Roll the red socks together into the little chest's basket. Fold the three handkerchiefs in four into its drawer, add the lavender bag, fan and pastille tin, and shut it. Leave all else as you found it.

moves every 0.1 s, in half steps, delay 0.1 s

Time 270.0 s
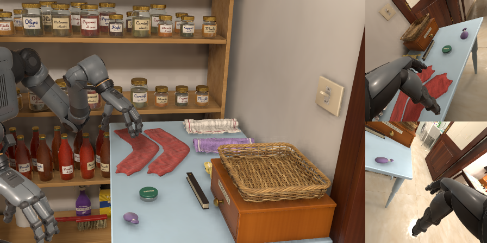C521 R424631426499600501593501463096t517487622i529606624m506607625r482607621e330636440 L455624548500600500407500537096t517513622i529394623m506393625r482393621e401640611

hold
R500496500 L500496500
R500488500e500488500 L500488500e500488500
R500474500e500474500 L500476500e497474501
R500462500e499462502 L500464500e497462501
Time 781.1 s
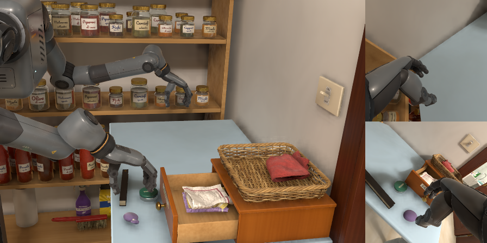C521 R474630470508600503594491534064t517507624i527587625m506587625r484587621e404544393 L502625627500600499404500471062t517493623i527414624m506414625r484414621e391598617

hold
hold
R500514500501498503500i500499500m500499500r500499500
R500528500500498504500t500501500i500498500m500498500r500498500
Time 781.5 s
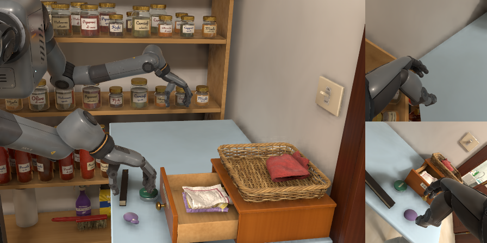C521 R474631470508600503594491533064t517507624i527587625m506587625r484587621e403545393 L502625627500600499404500471062t517493623i527414624m506414625r484414621e391598617

R501540498498498505500t500504500m500499500
R501548498498498505500t500502500i500498500m500498500r500498500
R500548500498498504500t500503500i500498500
R499542502498500504500t500506500i500496500m500497500
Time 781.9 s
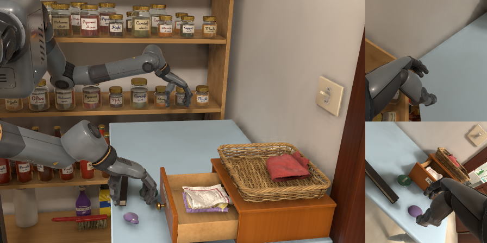C521 R473640470504600502594495535059t517509624i527585625m506585625r484585621e403552394 L502625627500600499404500471062t517493623i527414624m506414625r484414621e391598617

R500538500t499500500i500499500m500499500
R500532500t499500500r500499500
R500528500t500497500e499518506
R500524500
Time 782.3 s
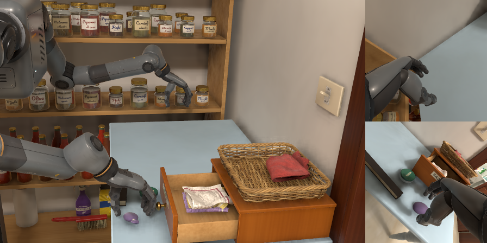C521 R473647470503600501594497534056t516511624i527583625m506584625r484585621e402560396 L502625627500600499404500471062t517493623i527414624m506414625r484414621e391598617

R500516500
R498510499
hold
hold
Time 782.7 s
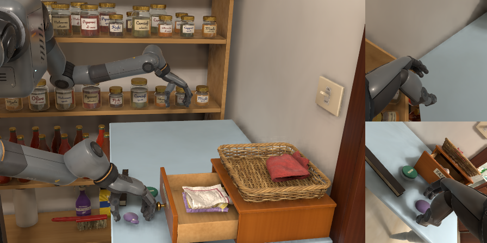C521 R473651470503600501594497534057t517510624i527583625m506584625r484584621e402563397 L502625627500600499404500471062t517493623i527414624m506414625r484414621e391598616

hold
Rt500501500i500499500r500497500
Rt500505500i500497500m500498500
Rt500502500i500498500r500498500
Rt500502500m500499500r500499500
Rt500506500i500496500m500497500
Rt500501500i500499500m500499500
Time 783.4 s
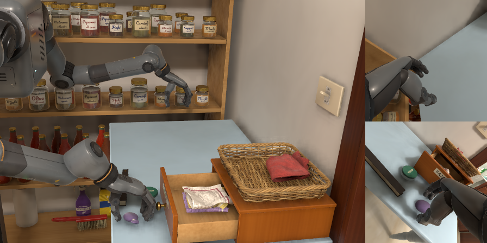C521 R473651470503600501594497534053t517513624i527581625m506582625r484581621e402563397 L502625627500600499404500471062t517493623i527414624m506414625r484414621e391598616

Rt500505500i500497500m500498500r500497500
Rt500499500i500499500
Rt500503500i500497500r500495500
Rt500501500m500498500r500498500
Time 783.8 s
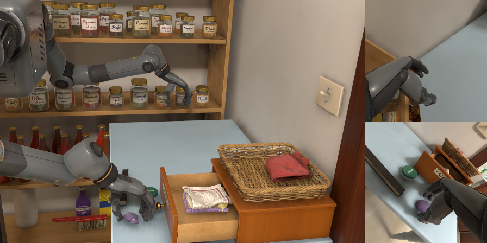C521 R473651470503600501594497534047t517516624i526578625m506581625r485579621e402563397 L502625627500600499404500471062t517493623i527414624m506414625r484414621e391598616

Rt500501500i500499500m500499500r500497500
Rt500504500i500497500m500498500
Rt500501500i500498500m500498500
Rt500501500m500499500
Rt500505499i500497499m500497499r500497500
Rt500503500i500497500m500495500
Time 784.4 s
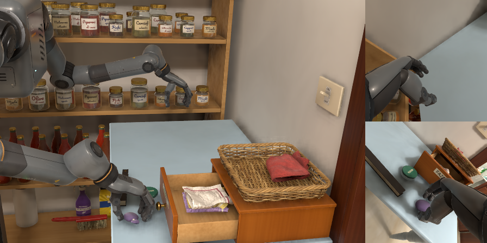C521 R473651470503600501594497534041t517519624i526575625m506578625r485576621e402563397 L502625627500600499404500471062t517493623i527414624m506414625r484414621e391598617

Rt500502500
Ri500501500m500501500
Rt500505499i500497499m500500499
Rt500499500i500499500m500498500
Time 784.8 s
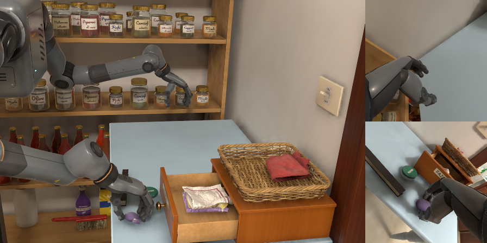C521 R473651470503600501594497534035t517521624i526572625m506574625r485573621e402563397 L502625627500600499404500471062t517493623i527414624m506414625r484414621e391598616

Rt500502500i500497500m500496500r500497500
Rm500496501
Rt500501500i500501500m500501500
Rt500505499i500499500m500501500r500497500
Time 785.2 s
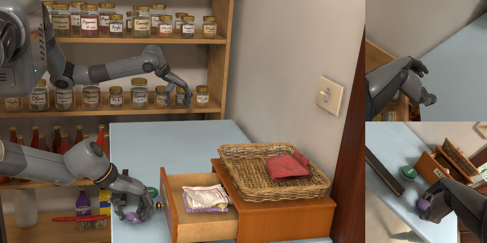C521 R473651470503600501594497534032t517523623i526570624m506572624r485571621e402563397 L502625627500600499404500471062t517493623i527414624m506414625r484414621e391598616

R500500500t500506499i500498500m500500499
Rt500507499i500497500m500498500r500497500
Rt500505499r500498499
Rt500505499i500497499m500498500r500498499
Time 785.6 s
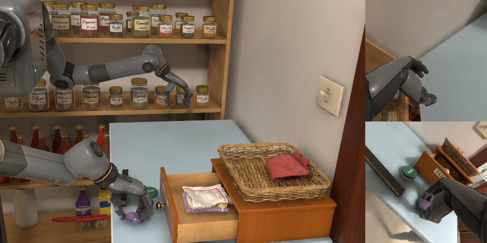C521 R473651470503600501594497534030t517525623i526570625m506572624r485569621e402563397 L502625627500600499404500471062t517493623i527414624m506414625r484414621e391598616

Rt500506499i500496499m500498499
Rr500499500
hold
Rm500498500
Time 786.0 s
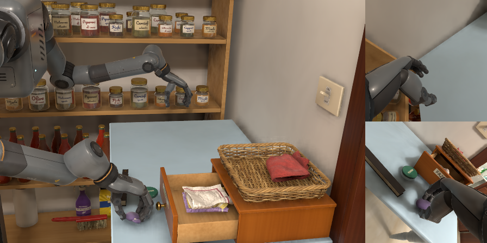C521 R473651470503600501594497534028t517525623i526569624m506572624r486568621e402563397 L502625627500600499404500471062t517493623i527414624m506414625r484414621e391598616

Rt500507499
R500492500
R500476500
R501458503501500498500i500497500m500496499
R503446503t500502499i500499500r500498500
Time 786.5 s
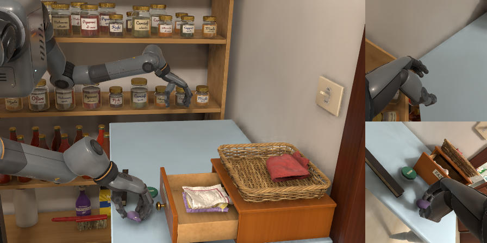C521 R473649470503600501594497534025t517528623i525567624m506572625r486568621e403561396 L502625627500600499404500471062t517493623i527414624m506414625r484414621e391598616

R503440503501502498500
R505436504502502496500t500501500
R506440505502502496500i500501500m500497499
R510448507502502496500
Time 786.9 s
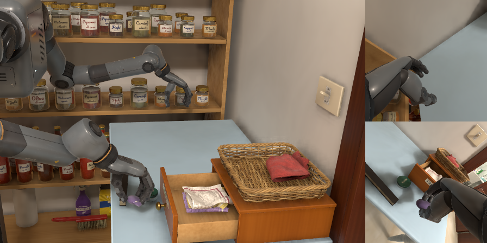C521 R474636471505600502594494534025t517527623i525566624m506571625r486567621e404551394 L502625627500600499404500471062t517493623i527414624m506414625r484414621e391598616

R521454512502502495500r500499500
R538458519501504494500
R551464523501504492500t499503499e532518508
R558472528503504493500r500499500e531536509
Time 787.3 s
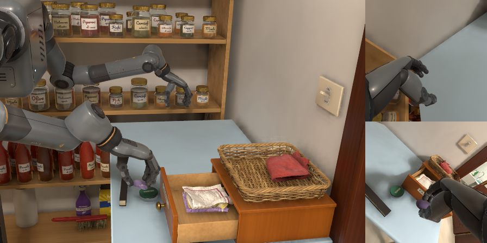C521 R479626473509600503594491531026t517526624i525567624m506571624r486566621e407547393 L502625627500600499404500471062t517493623i527414624m506414625r484414621e391598616

R562484528504504491500e530554516
R566494529502504490500r500498499
R568502530502504490500i500499500
R572504534503504488500t500504499
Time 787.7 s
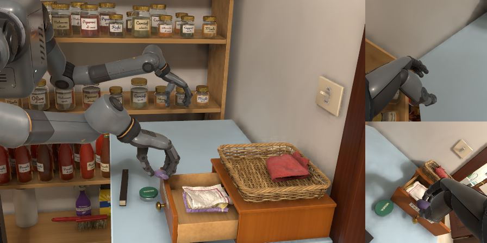C521 R492622479515599504595484528026t517527623i525567624m506571624r486566621e414557396 L502625627500600499404500471062t517493623i527414624m506414625r484414621e391598617

R571506532503504488500t500505499i500498500r500499500
R566506529502504490500t500506499r500500501
R553510524503504493500m500497499
R540512518502504495500t500506499i500499500m500496499r500499500e524528526
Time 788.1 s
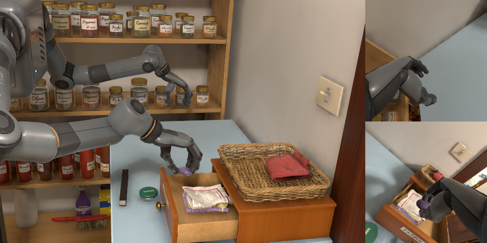C521 R508624486522597506594477525024t517527623i525565624m506571624r486565621e422571404 L502625627500600500404500471062t517493623i527414624m506414625r484414621e391598617

R532522512502502496500r500497499e516522523
R527532508502502496500t500503500e510526522
R521542507r500498499
R516548507501502498500
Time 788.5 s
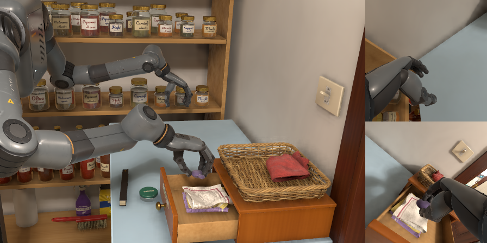C521 R516628489526596507594474523023t517528623i525565624m506571624r486564621e426577409 L502625627500600499404500471062t517493623i527414624m506414625r484414621e391598617

R513544506t500505499m500496499
R510540502
R504528500r500501500
R500512500
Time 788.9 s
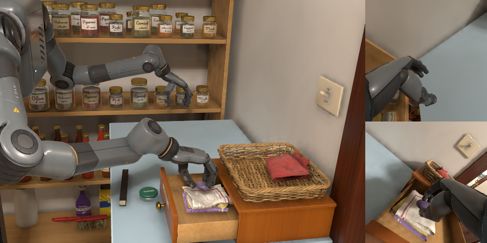C521 R519638490526596507594473522023t517528624i525565624m506570624r486564621e426583414 L502625627500600499404500471062t517493623i527414624m506414625r484414621e391598617

hold
Rt499503499
hold
R500502500
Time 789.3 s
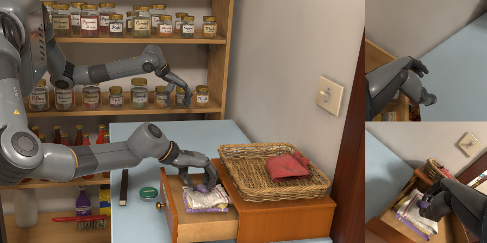C521 R519639490526596507594473522023t517528623i525565624m506570625r486565621e426584415 L502625627500600499404500471062t517493623i527414624m506414625r484414621e391598617

R500506500
R500510500
R498510499
R498508499t500502500m500498500
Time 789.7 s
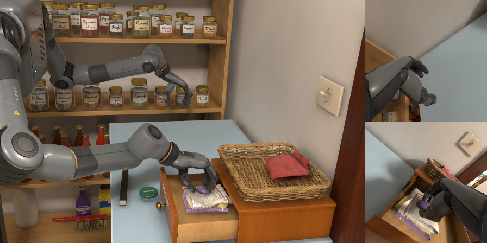C521 R519641490526596507594473522023t517528623i525565624m506570625r486565621e426584415 L502625627500600499404500471062t517493623i527414624m506414625r484414621e391598617

Rt500501500m500499500
Rt500499500i500501500m500501500r500501500
R498498499t500498500i500502500m500502500r500502500
Rt500497500i500503500m500503500r500503500
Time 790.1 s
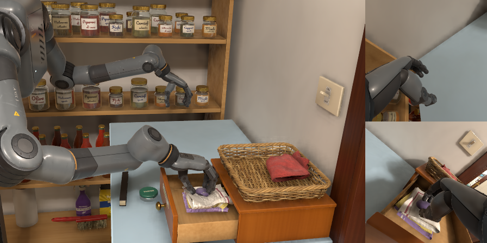C521 R519642490526596507594473522024t517527624i525565624m506571625r486565621e425585415 L502625627500600499404500471062t517493623i527414624m506414625r484414621e391598617

Rt500496500i500504500r500505500
Ri500504501m500500499r500505500
Ri500504501m500498500
Rt500496500i500505501m500501500r500504500
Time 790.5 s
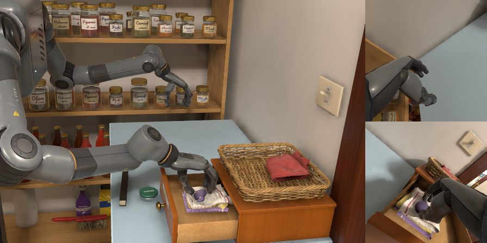C521 R519642490526596507594473522031t517523624i526569624m506573625r485570621e425585415 L502625627500600499404500471062t517493623i527414624m506414625r484414621e391598617

Ri500504500
R498500499
hold
Rt500497500i500503500m500503500r500503500
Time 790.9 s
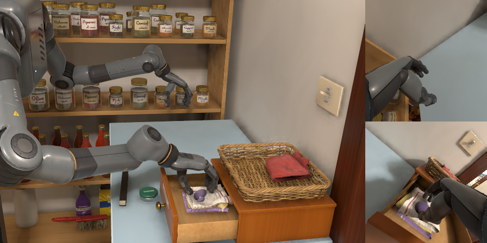C521 R519642490526596507594473522038t517520624i526574625m506574625r485574621e425585415 L502625627500600499404500471062t517493623i527414624m506414625r484414621e391598617

hold
R497500501
hold
R498498499t500498500i500502500m500501500r500502500
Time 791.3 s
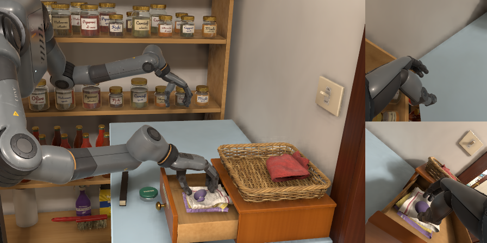C521 R518642490526596507594473522043t516517624i526576625m506577625r485576621e425585415 L502625627500600499404500471062t517493623i527414624m506414625r484414621e391598617

R498494499
R496480500499500502500i500501500r500501500
R493458501498500504500e514472484
R490440502498500505500e520460480
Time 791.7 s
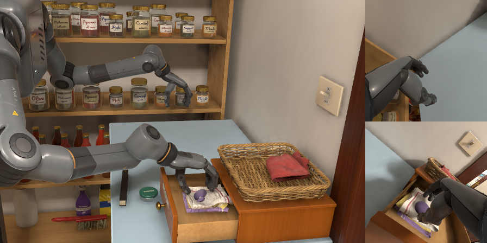C521 R518640490526596507594473522045t516516624i526578625m506578625r485578621e425584414 L502625627500600499404500471062t517493623i527414624m506414625r484414621e391598617

R490434502499500508500
R490444502499500508500
R495462502
R497480501499500502500
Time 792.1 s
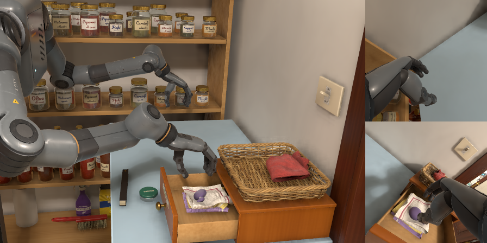C521 R515627491521598505595478522046t516516624i526578625m506578625r485578621e428576410 L502625627500600499404500471062t517493623i527414624m506414625r484414621e391597616

hold
hold
hold
R481496504499502502500t500501500
